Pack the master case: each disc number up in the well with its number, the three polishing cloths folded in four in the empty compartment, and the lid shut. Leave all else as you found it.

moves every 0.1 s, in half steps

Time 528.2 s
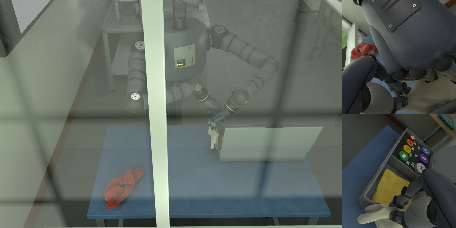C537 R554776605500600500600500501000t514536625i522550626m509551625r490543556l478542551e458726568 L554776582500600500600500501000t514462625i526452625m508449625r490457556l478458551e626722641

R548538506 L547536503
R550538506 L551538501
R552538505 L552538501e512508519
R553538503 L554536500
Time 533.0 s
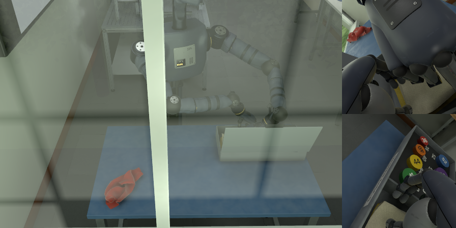C537 R597798607493600500600507500036t515521624i523572626m506572625r490540566l479539559e499741585 L598798583490600500600510500037t515479624i524428626m506427625r490460566l478460559e632731653

R487460500501500496500 L487460500500500494500
R479458500501500496500 L479456500500500494500
R473458500 L471458500500500494500
R465462500499500498500e468482476 L465462500500500494500
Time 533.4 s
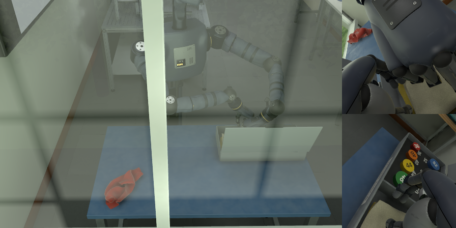C537 R594790607496600500600504500036t515521624i523572626m506572625r490540566l479539559e495738581 L595790583494600500600506500037t515479624i524428626m506427625r490460566l478460559e634727654

R456464501501500498500e461482474 L458464498
R452466500501500498500 L450466500501500496500
R448468499499500498500 L446468502501500496500
R450470500499500498500 L448468501499500496500e498480486
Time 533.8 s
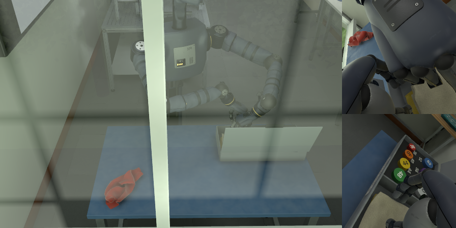C537 R584782606499600500600501500036t515521624i523572626m506572625r490540566l479539559e485735575 L584782583498600500600502500037t515479624i524428626m506427625r490460566l478460559e634724652

R458474500 L458474500499500498500
R471482500 L471480500499500498500
R485490500500500500500 L485490500
hold
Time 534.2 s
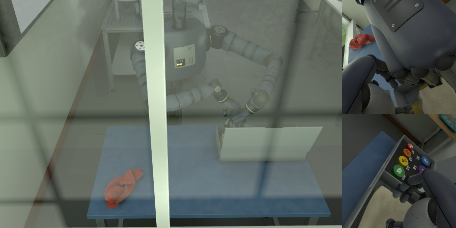C537 R577778606500600500600500500036t515521624i523572626m506572625r490540566l479539559e479734573 L577778582500600500600500500037t515479624i524428626m506427625r490460566l478460559e633721650

hold
hold
R492500500t500497500i500503500m500503500 L498500501500498500500t500502500i500498499m500498500
R482498501 L496498499500496500500
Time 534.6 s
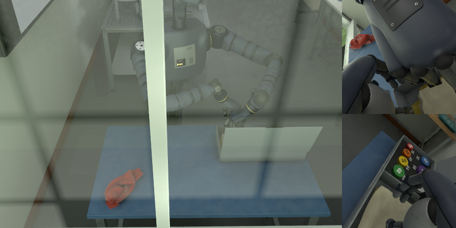C537 R576778606500600500600500500037t515521624i523573626m506573625r490540566l479539559e479734573 L577778582500600500600500501037t515479624i524427625m506427625r490460566l478460559e633721650

R471498502500502500500 L494496500500494500500i500498500
R461496503 L492494500500492500500
R451496504502504499500 L489494499500490500500
R445496504 L487492500500488500500
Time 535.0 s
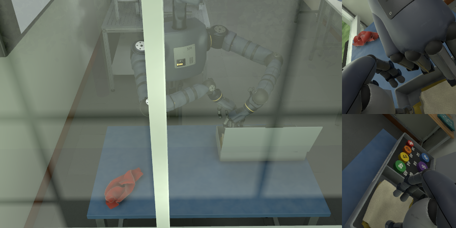C537 R568777607500600500600500498042t515518624i523575626m506575625r490540566l479539559e472734571 L575777582500600500600500507041t515481624i524425625m506425625r490460566l478460559e634721651

R440496503500504500500 L486494502500484500500
R440494503500504500500 L486494502500480500500
R440494503501504502500e448492495 L485496505500476500500
R442496501501506502500e449490497 L485498507500474500500
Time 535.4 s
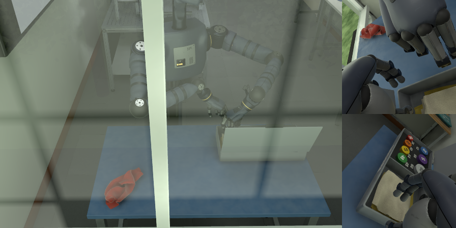C537 R556776607500600500600500495042t515518624i523575626m506575625r490540566l479539559e460734570 L572776583500600500598500521041t515481624i524425625m506425625r490460566l478460559e635720653

R443498496500508500500 L483500507500470500500
R443498492500510500500 L481500508500468500500
R443498486501512502500 L478500511500466500500
R444500481501516502500 L478500511500466500500e507488510
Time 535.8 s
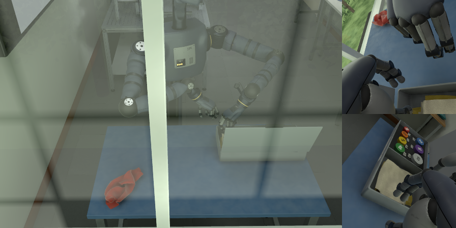C537 R543775605500600500599500488042t515518624i523575626m506575625r490540566l479539559e447733571 L568776584500600500590500543041t515481624i524425625m506425625r490460566l478460559e637719656

R446502479500518500500 L480502510500466500500e507486508
R446502474500518500500 L480502510500466500500
R448502474500518500500 L480500510500466500500
R448502474500520500500 L480500510500466500500
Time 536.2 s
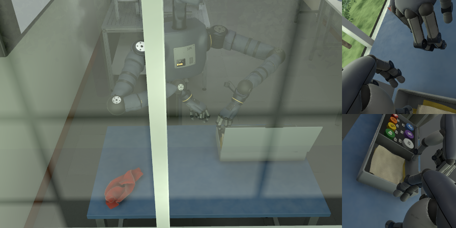C537 R532776600500600500597500474042t515518624i523575626m506575625r490540566l479539559e433732574 L564776586500600501576499565041t515481624i524425625m506425625r490460566l478460559e638717657

R450502473499520502500 L480502510500466500500
R453502470499518502500t500498500i500502500m500502500 L481502508500466500500
R459502468500516500500 L481502506500464500500
R464504465500516500500 L483504505500464500500
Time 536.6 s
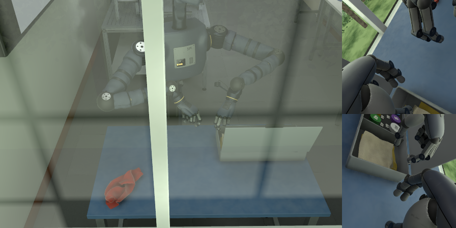C537 R522776594500600500592500461044t515517624i523577626m506577625r490540566l479539559e421730579 L560776588500600500557500582041t515481624i524425625m506425625r490460566l478460559e637719657

R470504463500514500500 L483504505500466500500
R476504461500514500500 L485504505500466500500
R482504460500514500500e480482508 L486504502500466500500e486516481
R485504457500512500500 L488504502500466500500
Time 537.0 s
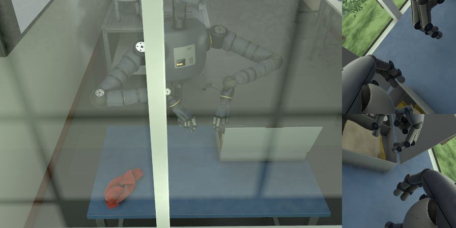C537 R516777585500600500588500452045t515517624i523577626m506577625r490540566l479539559e415727582 L557777589500600500534500594041t515481624i524425625m506425625r490460566l478460559e634724654

R484504455500512500500 L486504502500466500500
R485504457500512500500 L486504502500466500500
R483504457500512500500 L486504502500466500500
R483504457500512500500 L486504502499466498500
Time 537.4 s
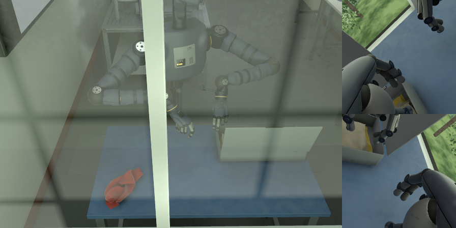C537 R513778576500600500583500444045t515517624i523577626m506577625r490540566l479539559e412725583 L554778589499600500509500600041t515481624i524425625m506425625r490460566l478460559e630729649

R485506457498512501500 L486506502499466498500
R485504458498512501500 L486504502500466500500
R487504462500510500500 L488504502500470500500e472514471
R489502470500508500500 L490504501500476500500
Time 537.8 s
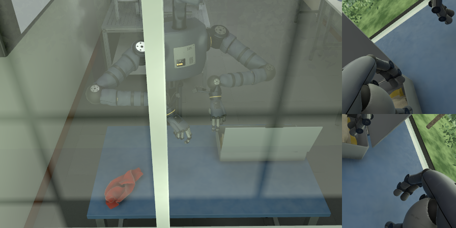C537 R510779567500600500578500437045t515517624i523577626m506577625r490540566l479539559e410724584 L551779590499600500485500599041t515481624i524425625m506425625r490460566l478460559e624733643

R491502478500506500500 L492502502500482500500
R495500483500506500500 L494500502500488500500
R498500492 L498500501501494498500
hold
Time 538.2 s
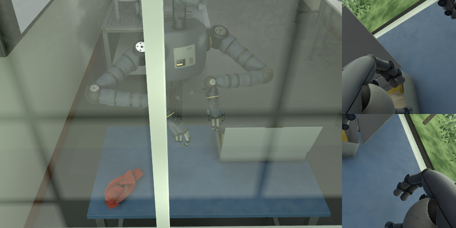C537 R509779563500600500575500434045t515517624i523577626m506577625r490540566l479539559e409724585 L550779590500600500475500597041t515481624i524425625m506425625r490460566l478460559e621735640

L500500500500500500500
hold
B500500499
B500500493
B500500482
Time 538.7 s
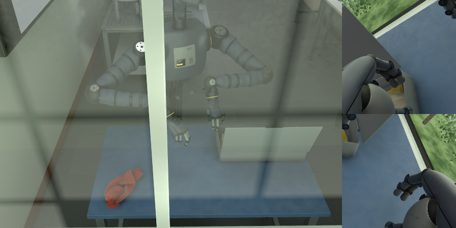C537 R508779563500600500575500434045t515517624i523577626m506577625r490540566l479539559e409724585 L550779590500600500475500597041t515481624i524425625m506425625r490460566l478460559e620735639

B500500469
R496500499 L496500501 B500500457
B500500447
B500500438
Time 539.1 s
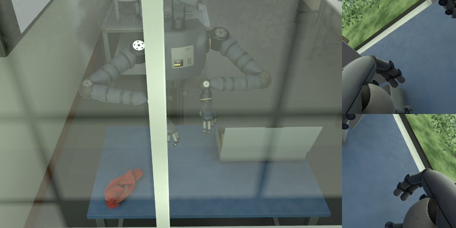C537 R493779563500600500566500425045t515517624i523577626m506577625r490540566l479539559e397723598 L537779585500600500487500599041t515481624i524425625m506425625r490460566l478460559e614735626

R498500501 L498500501 B500500431
B500500426
B500500423
B499500423
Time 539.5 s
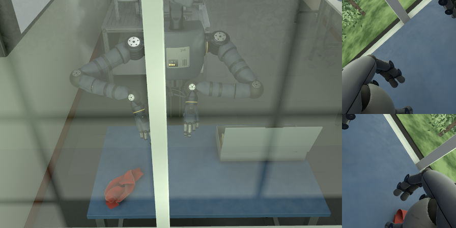C537 R467779569500600500549500413045t515517624i523577626m506577625r490540566l479539559e381723623 L515779580500600500509500600041t515481624i524425625m506425625r490460566l478460559e598735604

L500500500 B499500424
B500500428
B500500433
B500500442
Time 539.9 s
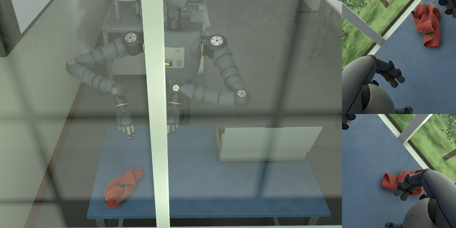C537 R445779578500600500531500405045t515517624i523577626m506577625r490540566l479539559e370723651 L494779580500600500528500596041t515481624i524425625m506425625r490460566l478460559e579735585

B500500451
B500500462
B499500474
R504500499 B499500487
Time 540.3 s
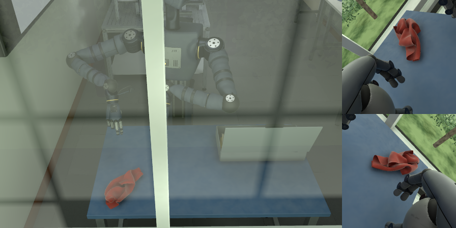C537 R430779588500600500517500401045t515517624i523577626m506577625r490540566l479539559e367723668 L479780583500600500542500591041t515481624i524425625m506425625r490460566l478460559e566735577

L504500499
R504500499
hold
hold
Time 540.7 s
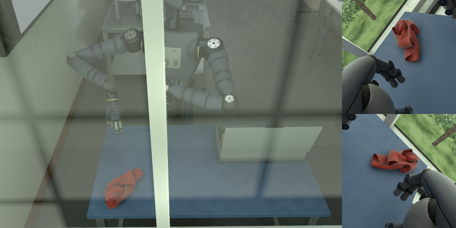C537 R430779588500600500516500401045t515517624i523577626m506577625r490540566l479539559e367724668 L479780583500600500542500591041t515481624i524425625m506425625r490460566l478460559e566735577

hold
R496500499t500502500i500499500 L493506492500492500500t500495500i500505500m500504500
R493500498500498500500t501507499i500496499m500497499r500500499 L485514479500484500500
R488500495t500502500i500497500m500497500r499500500 L475522466502476499500t500495500i500505500m500504500
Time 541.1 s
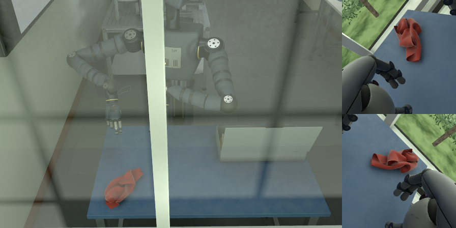C537 R430779588500600500517500401042t515519624i523576625m506576625r490540566l479539559e367723669 L478781581500600500537500593034t515477624i524429625m506428625r490460566l478460559e564736577

R484500494500498500500t500507499i500497499m500496499r500500499 L468528457502470499500t500496500i500505500m500504500
R480502496500496500500t500498500i500500501m500499500r500500501 L466532456500466500500t500497500m500504500
R482502495 L466532456500466500500t500494499i500504499m500503499l501500500
R482500495500496500500 L465530454500466500500t500499500i500501500m500502500l501501501e446512508
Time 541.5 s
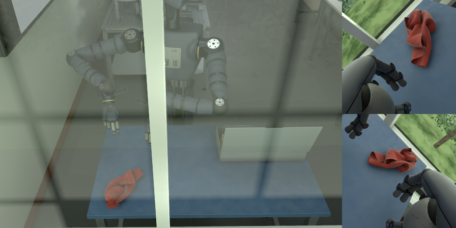C537 R426780587500600500519500402037t515522624i523574626m506573625r490540566l479539559e367722670 L472787573500600501517499599026t515474624i524434625m506432625r490460566l478460559e554741579

R482500495 L465530454500466500500t500495499i500503499m500502499r500500499l501500500e444508508
R482500497500496500500i500500499 L466532458500468500500t500500501i500501501m500502501r500501500
R484502496 L468532462500468500500t500495499i499503500m500502500r500500499
R484500494500496500500 L471530465500468500500t501487496i499507498m500506498r500500497l500500498
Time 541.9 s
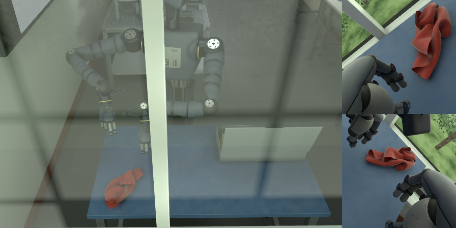C537 R422780586500600500522500402040t515519624i523574625m506574625r490540567l479539559e366721672 L463795562500600503489497599020t515470624i524436626m506435625r490460566l479461559e542743581

R482500495 L472530469500466500500t500501500i500499500m500500501r500500501l500500501
R482500495500498500500 L473534473498466501500m500499501r500500501
R482500495498496501500 L474534476498468501500r500500502
R484500494 L476532476500470500500m500499500e446494516
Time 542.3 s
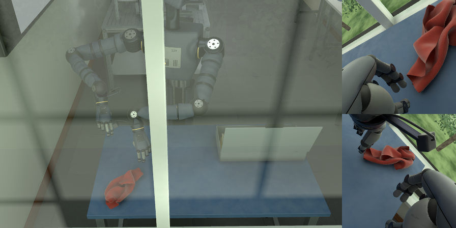C537 R418780585500600500524500403040t515519624i524574625m506574625r490540567l479539559e366720673 L457802556500600503465497594019t515470624i524436625m506436625r490460566l479461560e529746586

R484500494500498500500 L479530477501472502500e447484512
R484500494500496500500 L484528480499478502500e456488513
R482500497500496500500 L490526486500486500500
R482502497500496500500 L496524493500492500500
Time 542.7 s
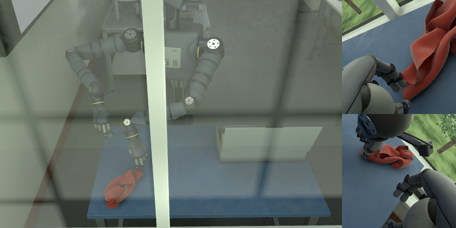C537 R415780584500600500527500404040t515519624i524574625m506574625r490540567l479539559e365719674 L454807552499600503451497587021t515471624i524435625m506435625r490460566l479461560e519744589

R482502495 L499522498
R484500494500498500500 L502520499
R484500494500496500500 L501516498
R484500494 L500514500
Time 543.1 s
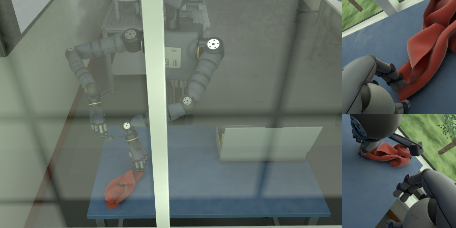C537 R411780583500600500529500404040t515519624i524574625m506574625r490540567l479539559e365718675 L454812551498600503449497586021t515471624i524435625m506435625r490460566l479461560e518745591

R484502496500498500500 L500512500
R487500498500498500500 L500508500
R491500498 L501506502
R495500497500498500500
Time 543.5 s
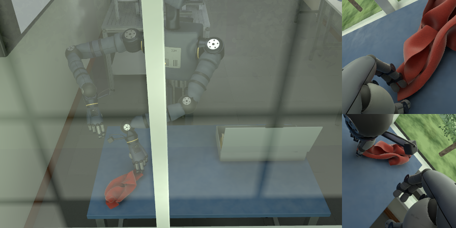C537 R408781582500600500531500405040t515519624i524574625m506574625r490540567l479539559e365718676 L454814551498600503449497586021t515471624i524435625m506435625r490460566l479461560e518746592

L500500500
hold
hold
Lt500496500i500505500m500504500
Lm500505500
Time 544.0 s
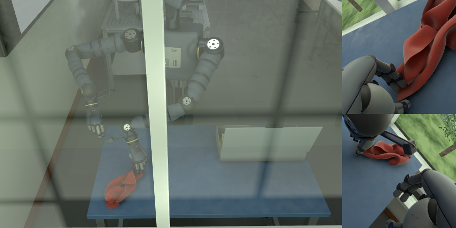C537 R408781582500600500531500405040t515519624i524574625m506574625r490540567l479539559e365718675 L453815551498600503449497586019t515470624i524436626m506436625r490460566l479461560e517746592

Lt500496500i500506500m500505500
Lt500497500i500506500m500505500
Lt500497500i500506500m500505500
Lt499497500i500506499m500505500
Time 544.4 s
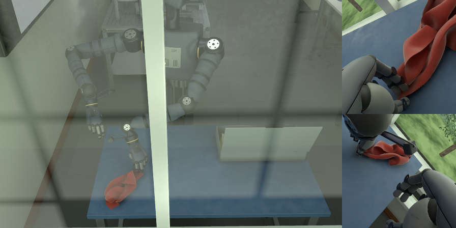C537 R408781582500600500531500405040t515519624i524574625m506574625r490540567l479539559e365718675 L453815551498600503449497586007t516466624i524444626m506443625r490460566l479461560e517746592

Lt499497500i500506499m500505500
Lt500496500i500505500m500505500
Lt500496500i500504500m500505500
Lt500496500i500505499m500506500
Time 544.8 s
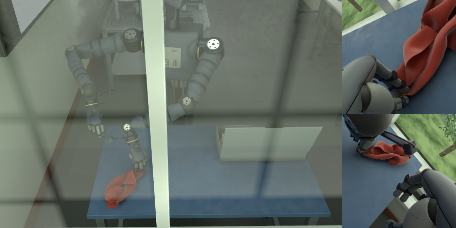C537 R408781582500600500531500405040t515519624i524574625m506574625r490540567l479539559e365718675 L453814551498600503449497586000t515463624i524449626m506448626r490460566l479461560e517746592

Lt500495500
Lt500494500
Lt501493498i498504499m500505498
Lt502481493i496509496m499511494r500500498l500500498
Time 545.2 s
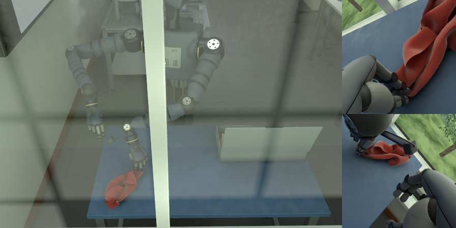C537 R408781582500600500531500405040t515519624i524574625m506574625r490540567l479539559e365718675 L454814551498600503449497586000t514462626i525451625m507450627r490460566l479461560e517746592

Lt504471487i495514494m498515491r500500497
Lt504468485i495515493m496516490l501500497
Li496516493r500500497
Lr500500497l501500498
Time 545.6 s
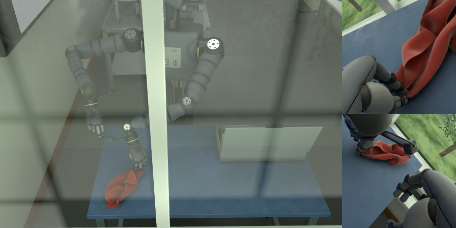C537 R408781582500600500531500405040t515519624i524574625m506574625r490540567l479539559e365718675 L453814551498600503449497586000t513462625i522452625m507452626r490460563l479460557e517746592

R500500500 Lr500500497l500500498
Li495512494r500500497l500500498
Lr500500497l500500498
Ll500499498
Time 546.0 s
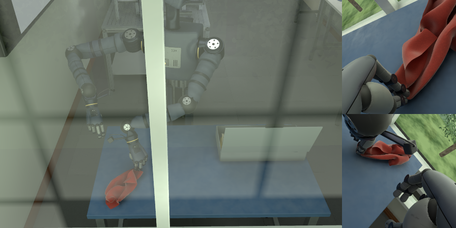C537 R408781582500600500531500405040t515519624i524574625m506574625r490540567l479539559e365718675 L453814551498600503449497586000t513461625i523454624m507451626r490460559l479460554e517746592

L502498501r500499498l500499498
L502494501l500499498
L502490501500502500500r500499498
L502486501r499499499
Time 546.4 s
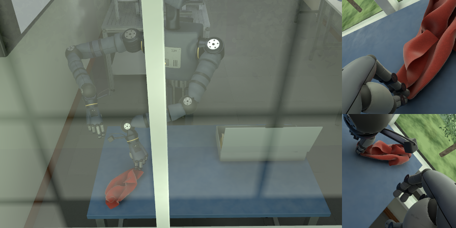C537 R408781582500600500531500405040t515519624i524574625m506574625r490540567l479539559e365718675 L454813551498600503450497586000t513461625i523454624m507451626r491459557l478459552e518746591

L505484503500504500500r499499499l500499499
L507484502500504500500r499499499
L512482505500508500500r500498499
L517480507500512500500
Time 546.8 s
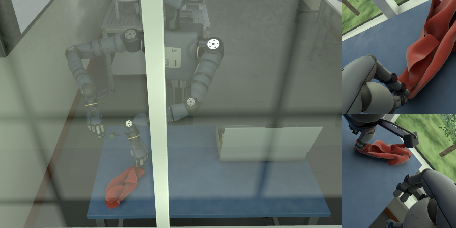C537 R407781582500600500531500405040t515519624i524574625m506574625r490540567l479539559e365718675 L455810552498600503453497588000t513461625i523454624m507451626r490458556l478458551e522745589

L524480510500518500500
L528480510499522498500
L531478514499522498500
L529478514500522500500e551488476
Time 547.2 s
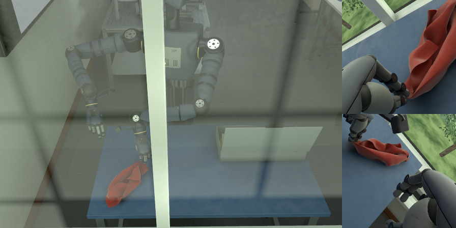C537 R408781582500600500531500405040t515519624i524574625m506574625r490540567l479539559e365718676 L462805555499600502468498595000t513460625i523454624m507451626r490457556l478458551e533745584

L531478514500522500500
L529478512500522500500
L524482510500518500500
L517488507500512500500
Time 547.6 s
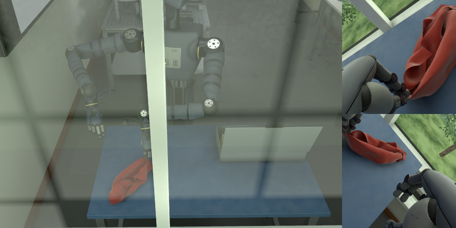C537 R408781582500600500531500405040t515519624i524574625m506574625r490540567l479539559e365718676 L467800557499600502482498598000t513460625i523454624m507451626r490457556l478458551e543743580

L509494503
L502498501
hold
hold
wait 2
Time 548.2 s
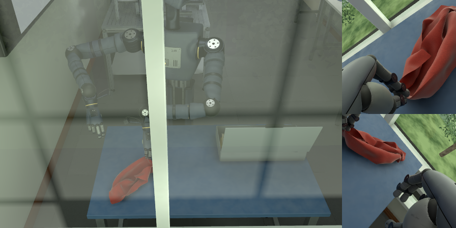C537 R408781582500600500531500405040t515519624i524574625m506574625r490540567l479539559e365718676 L468800558499600502483498599000t513460625i523454624m507451626r490457556l478458551e545742580

R504500499 L507500504500504500500
R505502496 L517498507500508500500
R511502495 L530496510500512500500
R512504492 L537494512500516500500
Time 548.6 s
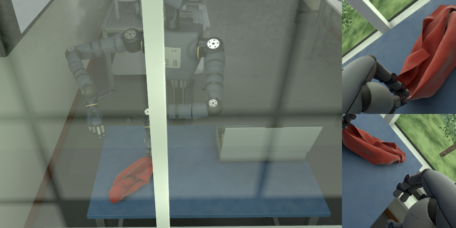C537 R409781581500600500531500405040t515519624i524574625m506574625r490540567l479539559e365719674 L471800559500600502488498599000t513460625i523454624m507451626r490457556l478458551e549742579

R514504492 L541494513500518500500
R514504492 L539494513500518500500
R514504492 L539496513500516500500e549486496
R512504492 L539496513499516498500e549484496
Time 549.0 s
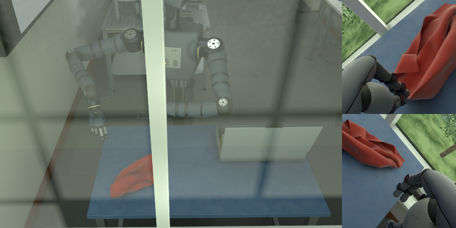C537 R412782579500600500531500405040t515519624i524574625m506574625r490540567l479539559e366720672 L480799562500600501501499600000t512460625i523455624m507451626r490457556l478458551e561740579

R513504494 L539494513499516498500e550486500
R514504492 L539494513500516500500e553488503
R514504492 L539494513500518500500e554486505
R514504492 L539494513500518500500e552484505
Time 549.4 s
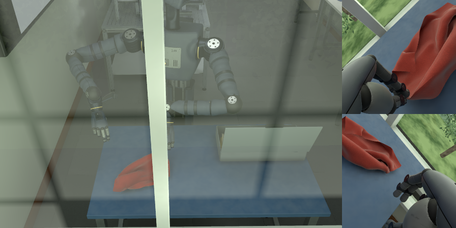C537 R414783577500600500531500405040t515519624i524574625m506574625r490540567l479539559e367721669 L489797565500600501514499599000t512460624i523455624m507451626r490457556l478458551e572737579

R512504492 L539494513500516500500
R512504492 L539496513500516500500
R512504492 L539496513500516500500
R512504492 L538496514500516500500
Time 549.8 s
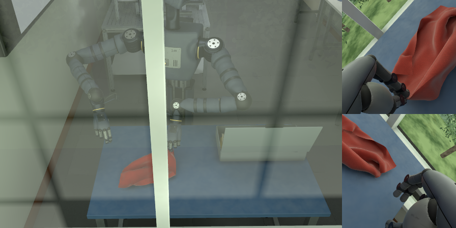C537 R417784576500600500531500405040t515519624i524574625m506574625r490540567l479539559e368723666 L497796568500600501525499597000t512460624i523455624m507450626r490457556l478458551e583734581

R511504495 L531496512500514500500
R509502495 L523496508500510500500
L512498505
L502500501500502500500
